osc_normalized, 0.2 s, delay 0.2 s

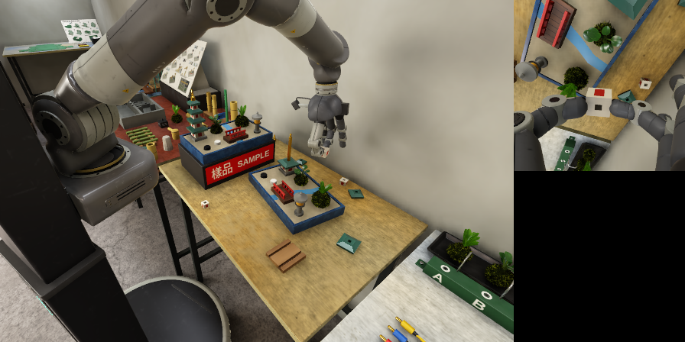R 529 -382 177, -6 -12 -99, 100 -4 -5, 25, tips 0 -26 158, 30 97 176, 0 22 160, -30 95 176. Base. Camera -175 -585 581, 70 44 -56, 54 -84 0

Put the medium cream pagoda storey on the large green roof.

[0.078, 0.272, 0.099, 0.004, 0.008, -0.277, 0.86, 0.000, 0.000, 0.000, 0.000, 0.000, 0.000, 0.000, 0.000, 0.000, 0.000, 0.000, 0.000, 0.000, 0.000, 0.000]
